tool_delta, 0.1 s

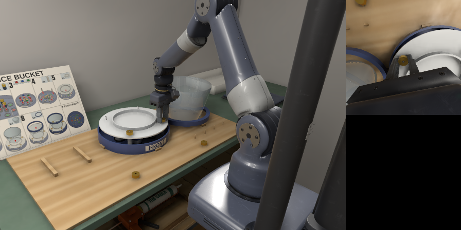R -21 486 1000, 0 100 1, -62 1 -78, 25. Base. Camera 583, 2 42 91, 100 -4 0

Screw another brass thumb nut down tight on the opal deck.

R500500499500500511510 B500500500
